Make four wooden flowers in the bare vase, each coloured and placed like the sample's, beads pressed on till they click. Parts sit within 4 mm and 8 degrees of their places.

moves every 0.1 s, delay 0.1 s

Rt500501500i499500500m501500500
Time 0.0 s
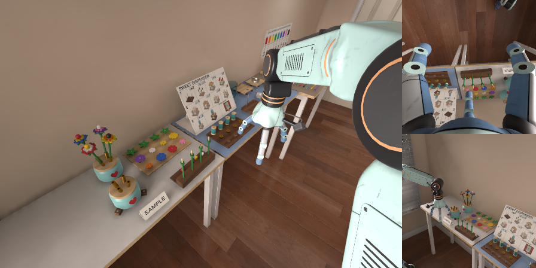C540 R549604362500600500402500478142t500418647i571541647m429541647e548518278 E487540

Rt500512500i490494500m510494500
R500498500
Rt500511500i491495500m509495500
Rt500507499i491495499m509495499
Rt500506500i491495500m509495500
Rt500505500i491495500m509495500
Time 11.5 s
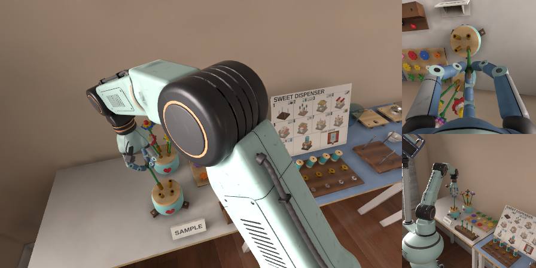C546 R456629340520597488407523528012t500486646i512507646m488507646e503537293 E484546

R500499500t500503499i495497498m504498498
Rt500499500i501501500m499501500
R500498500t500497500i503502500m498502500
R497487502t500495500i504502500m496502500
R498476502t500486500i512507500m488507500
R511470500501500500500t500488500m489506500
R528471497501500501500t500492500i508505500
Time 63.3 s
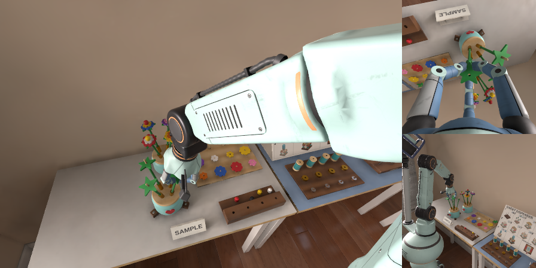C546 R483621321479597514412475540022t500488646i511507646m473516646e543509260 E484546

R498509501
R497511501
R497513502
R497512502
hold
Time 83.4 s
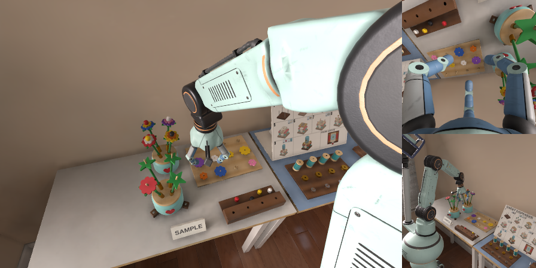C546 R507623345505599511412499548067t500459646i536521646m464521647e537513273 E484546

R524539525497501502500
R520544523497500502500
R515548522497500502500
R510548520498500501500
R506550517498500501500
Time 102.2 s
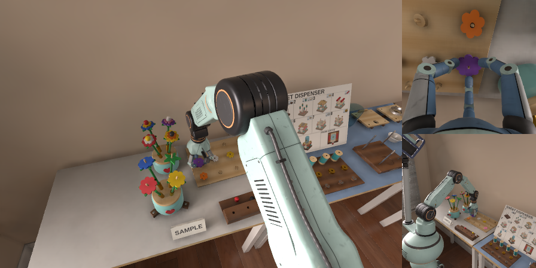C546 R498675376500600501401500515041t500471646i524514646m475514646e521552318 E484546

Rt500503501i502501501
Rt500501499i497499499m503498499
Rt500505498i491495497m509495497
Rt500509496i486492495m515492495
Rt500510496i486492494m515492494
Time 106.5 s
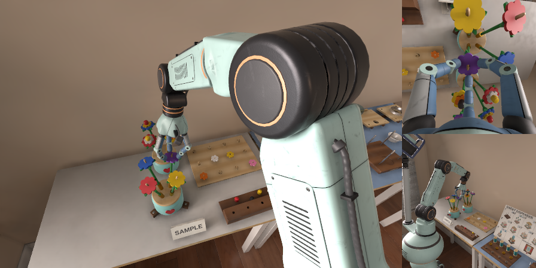C546 R475624347488597478403493524036t500474646i523514646m478512646e523526293 E484546

R502488504t500494501i506503501m494504501
R507480508501500499500i504502501
R520488516502500499500t500499500
R532505524503500499500
R536521527504500498500
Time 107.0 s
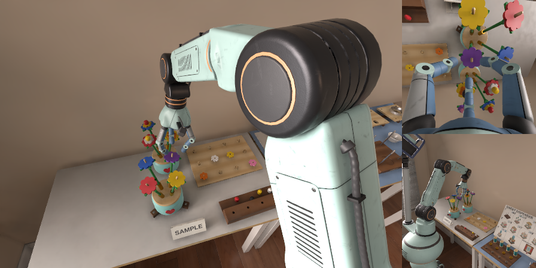C546 R480619351488597480403493524048t500468647i528516647m472516647e526526293 E484546

R534531525505500497500
R532536522505500497500
R531537521506500497500
R530539521506500497500
R528540521506500497500
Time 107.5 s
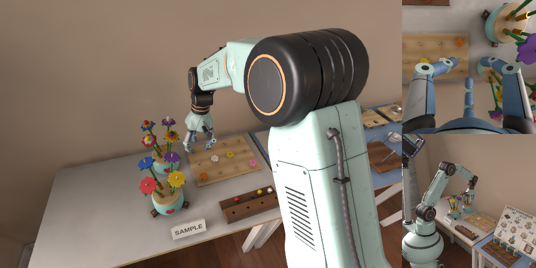C546 R498635364493599488403496523049t500468646i528516647m472516647e529530301 E484546

R526542521506500496500
R525542521506500497500
R523544522506500497500
R520543522505500498500
R511536517503500499500
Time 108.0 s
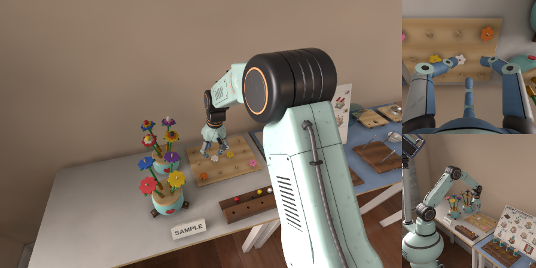C546 R514660377498600498403499523049t500468646i528516647m472516647e531544315 E484546

R504528511502500499500
R500516505
R500505502
hold
hold
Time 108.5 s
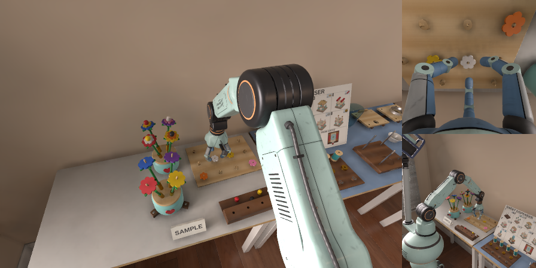C546 R516670382499600500403499523049t500468646i528516647m472516647e531549319 E484546

R500507499t500505501i494497500m505497500
R501513499501499499500t500511501i489494500m511494500
R501512500t500512500i489493500m511494500
R500508501500500500500t500513499i489494499m511493499
R500504500t500504498i495497498m504497498
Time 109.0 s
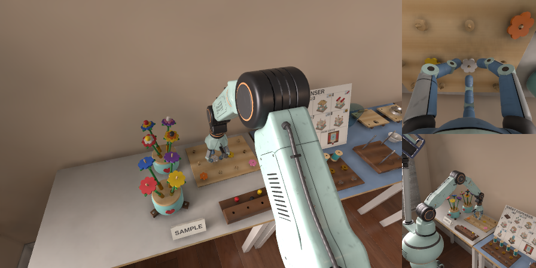C546 R516674382500600501402500522027t500478647i519511647m481511647e531552320 E484546

Rt500507497i491495496m508495496
Rt500510496i486492493m513493493
Rt500510496i486492493m514492493
hold
Rm514492493
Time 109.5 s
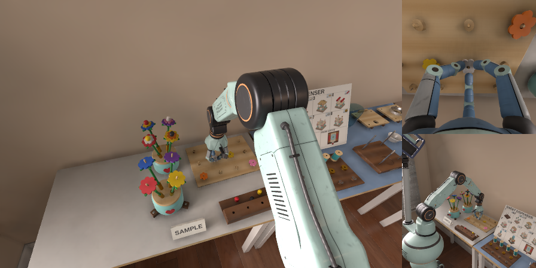C546 R516675382500600501402500522020t500483646i516509646m483510646e531552320 E484546

hold
R500500500
R500493499
R500482497
R500468491501502500500
R499458484502503499500
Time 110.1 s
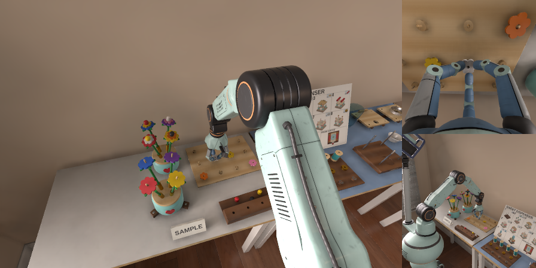C546 R516671381500600501402500522019t500483646i515509646m484510646e531549318 E484546

R495455478502503499500
R491455476502504499500
R488458475502505498500
R484459473502505498500
R480461471503505498500
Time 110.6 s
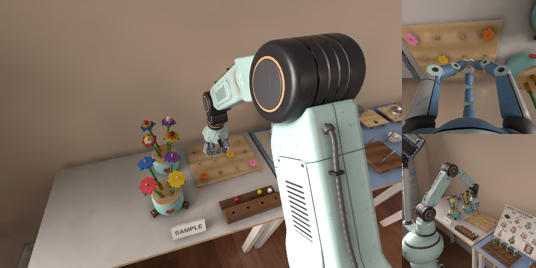C546 R513648370502600506404500529020t500483646i515509646m484510646e532530302 E484546

R477464470503505499500
R475467470503506499500
R473469470503506499500
R471471469503506499500
R469472468503506499500
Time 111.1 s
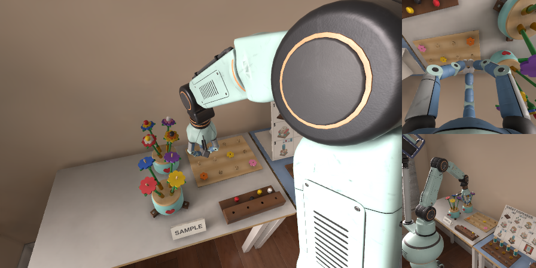C546 R500628354506599512408500539020t500483646i516509646m484510646e531518282 E484546

R468475468503506499500
R467477468503505499500
R466479467503505499500
R464481467503505499500
R463484468503505499500
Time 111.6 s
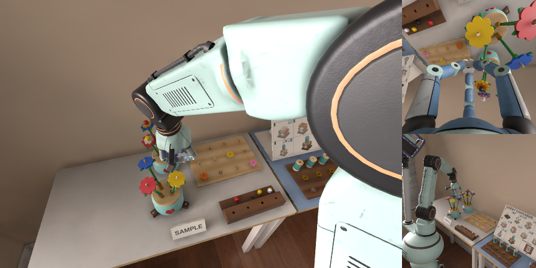C546 R482614336509598519413499549020t500483646i516509646m484510646e532514270 E484546

R462485468503505500500
R462489468502504500500
R463494470502503500500
R473506481
R486514491500501500500
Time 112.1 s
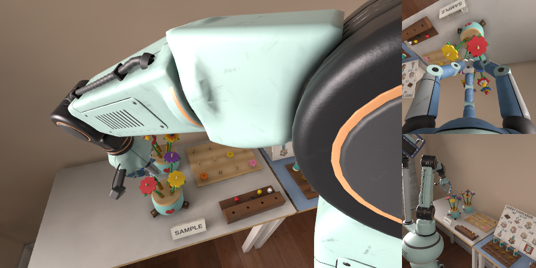C546 R460608318512596524417497556020t500483646i516509646m484510646e524515267 E484546

R495511498
hold
hold
hold
R501509500
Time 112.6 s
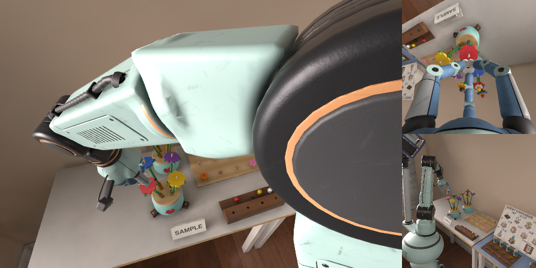C546 R458611317513596524417497556020t500483646i516509646m484510646e522515267 E484546

R502518500500500501500
R502518501
R501513502
R501510502
R502509502
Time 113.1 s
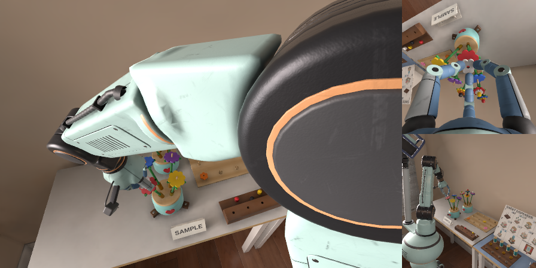C546 R459618317512596524417496556020t500483646i516509646m484510646e520516269 E484546

R502509502
R501510502
R500507502
R500502501
hold
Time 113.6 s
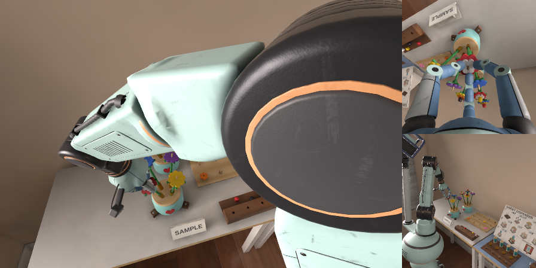C546 R459623318512596524417496556020t500483646i516509646m484510646e518517270 E484546

hold
R500500500
R500499500t500504498i492496496m508495496
Rt500493500i503502499m497501499
R500498499t500486500i511507500m489506500
R499488497t500485501i513508501m488507501
R501478498t500490501
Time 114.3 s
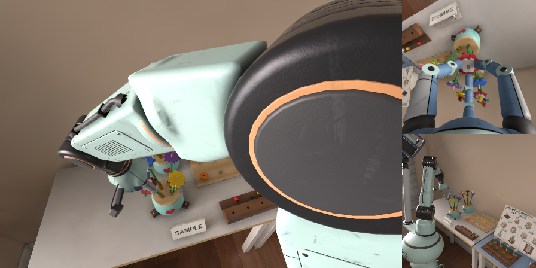C546 R459622318512596524417496556033t500474646i520511646m479512646e519517270 E484546

R516477507499499500500
R532481519498498500500i502501500m499501500
R541489527498498501500
R543498529497498501500
R541503529497498500500
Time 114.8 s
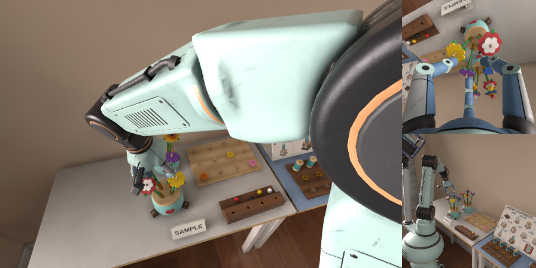C546 R473613326510597521416497554048t500468647i528516647m472516647e529513267 E484546

R541507530497498500500
R540509531498497500500
R540511531497497500500
R539514531497497501500
R538516531497497501500
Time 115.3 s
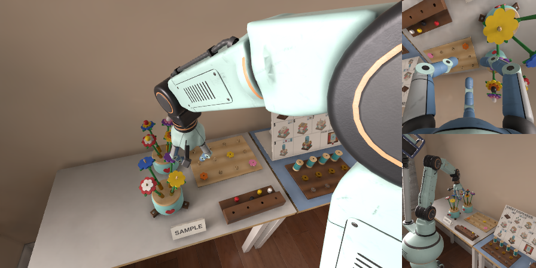C546 R495617342507599515413499550048t500467647i528516647m473516647e535513270 E484546

R537518531497497500500
R536520532497497501500
R535522532497497501500
R534524532498497501500
R531527531498497501500
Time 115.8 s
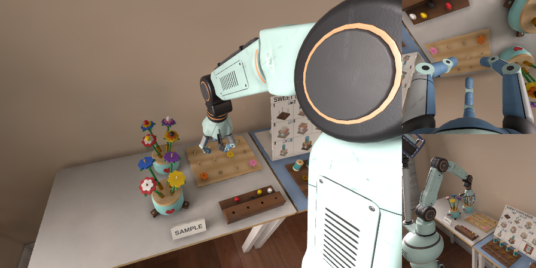C546 R516628359504600509410500544048t500467647i528516647m473516647e536518283 E484546

R529529530497497501500
R526532530498497501500
R524535530498497501500
R520537528498497501500
R517540527498497501500
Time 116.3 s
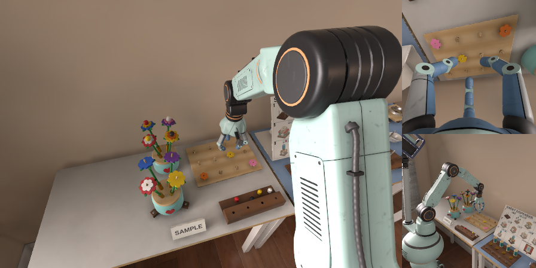C546 R531646376501600503408500539048t500467647i528516647m473516647e539530302 E484546

R511543525499498501500
R506544522
R502538515500499500500t500501500
R500529508500499500500
R499516503
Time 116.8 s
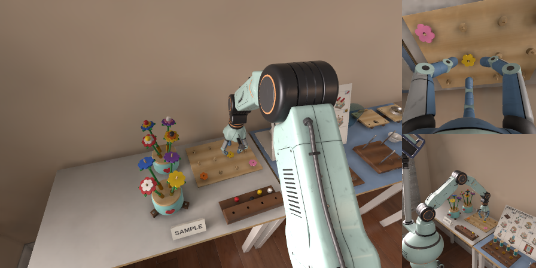C546 R535667387500600500407500536048t500468647i528516647m473516647e540547319 E484546

hold
hold
hold
R500507501t500506500i495497500m505497500
R501513501t500513500i489494500m510494500
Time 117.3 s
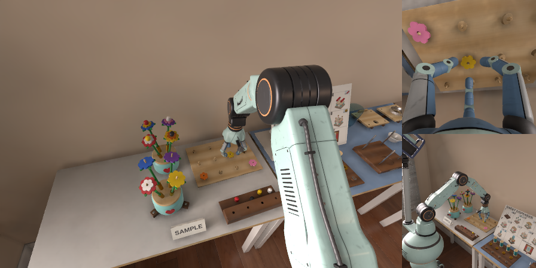C546 R535671387500600501407499536046t500469647i527516647m473516647e540551322 E484546

R501513501m510494500
R500508500t500511500i489494500m511494500
R500504500i495497500m505497500
Rt500502500i499499500m501499500
Rt500505498i493496497m507496497
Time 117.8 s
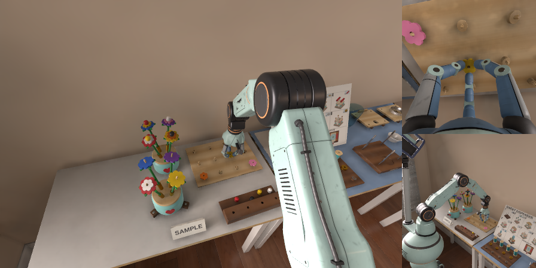C546 R535674388500600501407499536021t500483647i517510647m483510647e540553323 E484546

Rt500507496i490494495m510494495
Rt500508497i489494495
Rt500509496i489493494m512493494
Rt500510496i488493494
R500501500t500511495i486492493m514492493
R500493498t500512495i485492492m515491492
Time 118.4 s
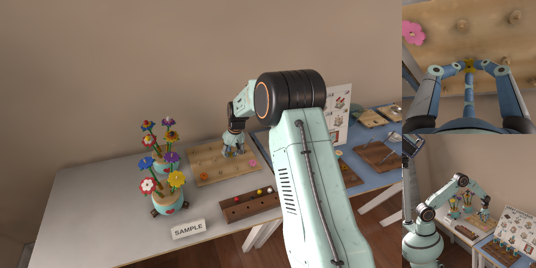C546 R535674388500600501407499536020t500484647i516509647m484510647e540553323 E484546

R499481496
R496467488499499499500
R492459479499498498500
R484455476499498498500
R476456476498498497500
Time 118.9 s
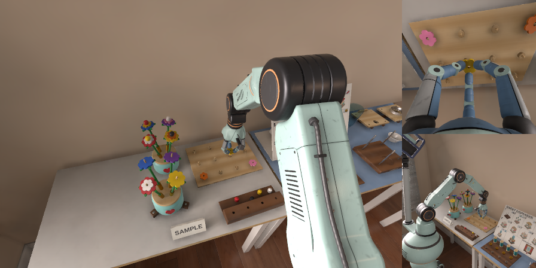C546 R533659381501600501406501534020t500484647i515510647m483510647e539543316 E484546

R470460478497498497500
R466462479497498497500t500511495i487492493m514492492
R464464480497498497500
R462466481497498497500
R459468482497497497500
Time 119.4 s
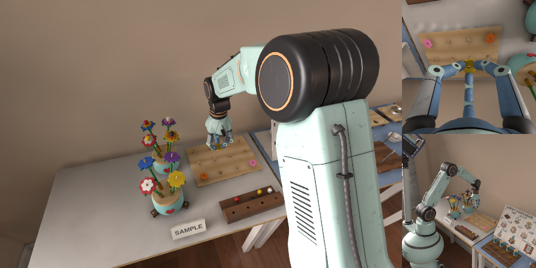C546 R515638370507600497405508531020t500484647i516509647m483510647e533530302 E484546

R458469482497497496500
R457470482498498497500
R457472482497497497500
R456474483497497497500
R455475484497498497500
